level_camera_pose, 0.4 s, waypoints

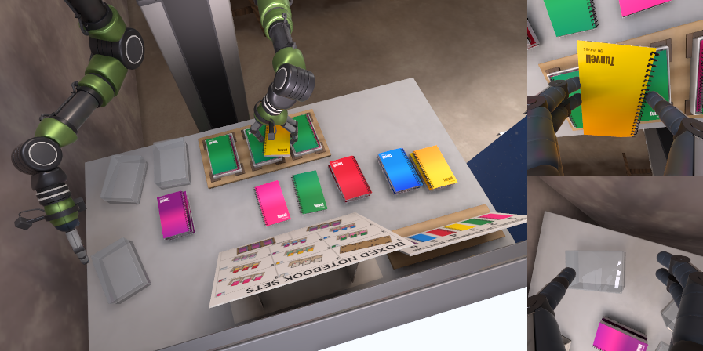R -509 720 154, -19 91 -37, -61 19 77, 102, tips 0 -60 146, 12 59 147, -12 59 146. L -7 780 469, 11 99 -5, -99 12 7, 78, tips 0 48 145, 12 -47 147, -12 -47 147. Base. Camera 881, -5 91 40, 100 6 0
R373680288481591463439519577102t500500500i500500500m500500500 L498695367511599495401512507078t500500500i500500500m500500500 B500500500

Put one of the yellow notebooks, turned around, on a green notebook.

R373680288480591463439519577102 L487702371500600501403500474063t500486499i500512500m500512500
